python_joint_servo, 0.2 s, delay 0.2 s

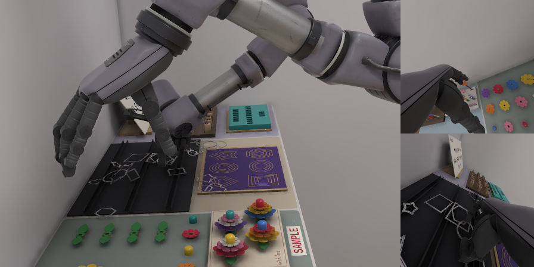R joints -14 3 75 -36 -78 133, 243 -411 12, 10 -10 -99, -45 -89 5, 22, tips 16 20 108, 23 71 110, 5 44 66, -12 41 58, -27 38 54. L joints -10 4 132 3 -85 3, 394 281 283, 0 0 -100, -100 0 0, 96, tips 15 12 123, 26 -105 124, 5 -106 125, -16 -106 122, -40 -102 103. Torso joints 742. Base. Camera 429 930 500, -19 -94 -30, -97 22 -7
right.servo_j([-0.252, 0.044, 1.315, -0.636, -1.360, 2.319])
right.gripper.move(0.022)
right.move_thumb(0.016, 0.020, 0.108)
right.move_index(0.023, 0.071, 0.110)
right.move_middle(0.005, 0.044, 0.066)
right.move_ring(-0.012, 0.041, 0.058)
right.move_little(-0.027, 0.038, 0.054)
left.servo_j([-0.176, 0.069, 2.309, 0.047, -1.486, 0.048])
left.gripper.move(0.096)
left.move_thumb(0.015, 0.012, 0.123)
left.move_index(0.026, -0.105, 0.124)
left.move_middle(0.005, -0.106, 0.125)
left.move_ring(-0.016, -0.106, 0.122)
left.move_little(-0.040, -0.102, 0.103)
torso.move(0.742)
base.move(0.000, 0.000, 0.000)

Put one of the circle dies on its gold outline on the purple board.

right.servo_j([-0.329, 0.018, 1.553, -0.481, -1.694, 2.439])
right.gripper.move(0.007)
right.move_thumb(0.016, 0.025, 0.108)
right.move_index(0.023, 0.066, 0.108)
right.move_middle(0.005, 0.045, 0.065)
right.move_ring(-0.011, 0.041, 0.058)
right.move_little(-0.027, 0.039, 0.052)
